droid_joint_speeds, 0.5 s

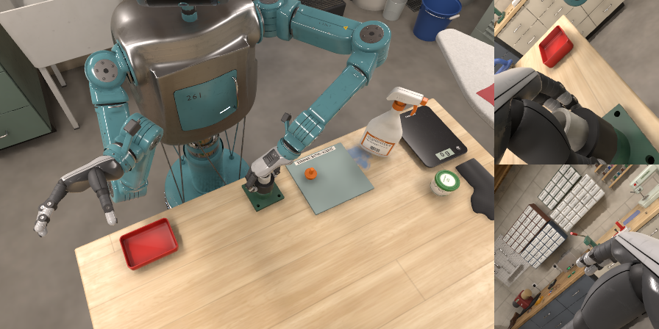R joints 47 15 -11 135 -54 -99 106, 495 -388 389, 94 -33 2, -33 -94 4, 96, tips 15 -12 123, 21 106 124, 4 106 125. L joints 108 34 -111 109 108 -38 -24, 427 35 79, 0 0 -100, -2 100 0, 56, tips 15 -10 124, 22 -80 125, 3 -80 125. Torso joints 281. Base. Camera 834 -241 963, -46 25 -85, 47 88 1

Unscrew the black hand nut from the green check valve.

[0.01, 0.00, 0.00, 0.00, 0.00, -0.01, -0.01, 0.00, 0.000, 0.000, 0.000, 0.000, 0.000, 0.000, 0.000, 0.000, 0.000, -0.35, -0.48, 0.47, -0.88, 0.56, -1.38, -2.00, 0.29, 0.000, 0.010, 0.000, 0.000, -0.014, 0.000, 0.002, -0.013, 0.000, -0.003, 0.000, 0.000, 0.000]
